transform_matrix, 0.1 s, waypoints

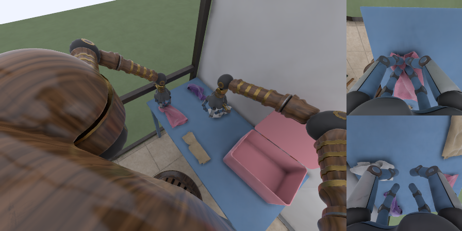R 668 105 929, -1 0 -100, -26 97 0, 47, tips 0 -34 179, 34 0 179, 0 33 179, -34 0 179. L 569 481 828, 0 0 -100, 91 42 0, 13, tips 0 16 179, 16 0 178, 0 -17 177, -16 -1 178. Base. Head 35 58. Camera 95 44 1684, 43 30 -85, 57 -82 0
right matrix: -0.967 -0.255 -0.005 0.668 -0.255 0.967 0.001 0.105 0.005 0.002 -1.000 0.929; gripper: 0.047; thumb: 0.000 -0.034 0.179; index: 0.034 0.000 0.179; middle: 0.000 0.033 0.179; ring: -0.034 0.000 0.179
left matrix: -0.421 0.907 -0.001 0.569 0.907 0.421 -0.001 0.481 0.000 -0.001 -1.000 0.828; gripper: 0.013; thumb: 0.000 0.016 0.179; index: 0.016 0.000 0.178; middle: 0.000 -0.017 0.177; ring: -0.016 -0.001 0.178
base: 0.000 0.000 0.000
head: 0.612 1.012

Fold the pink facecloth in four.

right matrix: -0.967 -0.255 -0.005 0.667 -0.255 0.967 0.001 0.105 0.005 0.002 -1.000 0.929; middle: -0.001 0.033 0.179
left matrix: -0.429 0.903 -0.002 0.569 0.903 0.429 0.003 0.482 0.003 -0.001 -1.000 0.824; gripper: 0.001; thumb: 0.000 0.008 0.175; index: 0.006 0.000 0.173; middle: 0.000 -0.009 0.173; ring: -0.006 0.000 0.172
head: 0.611 1.012
